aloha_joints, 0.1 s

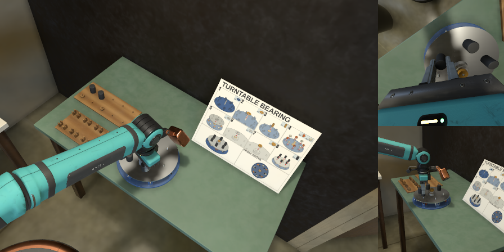R joints 7 -2 109 0 73 5, 623 -71 893, 0 0 -100, 21 98 0, 24. Camera 246 -393 1847, 53 26 -81, 60 -79 14
[0.127, -0.031, 1.897, 0.004, 1.273, 0.086, 0.22]

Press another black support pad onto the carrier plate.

[0.127, -0.028, 1.902, 0.004, 1.265, 0.086, 0.01]
